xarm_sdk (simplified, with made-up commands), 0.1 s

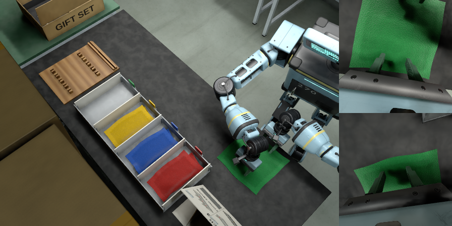R 568 -106 25, 20 -4 -98, -22 -98 0, 56. L 398 -66 27, 40 -10 -91, -22 -98 1, 56. Base. Camera 1194 -55 1479, -40 -30 -87, -60 80 0
right.set_servo_cartesian([567.6, -105.6, 25.1, -180.0, -11.9, -12.6])
right.set_gripper_position(436)
left.set_servo_cartesian([398.0, -65.8, 26.8, 179.5, -24.2, -12.3])
left.set_gripper_position(435)
base.move(0.0, 0.0, 0.0)

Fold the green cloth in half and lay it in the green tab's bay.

right.set_servo_cartesian([568.0, -105.3, 14.8, -179.9, -12.0, -12.6])
left.set_servo_cartesian([397.8, -65.7, 16.1, 179.5, -24.3, -12.4])
base.move(0.1, -0.3, 0.0)
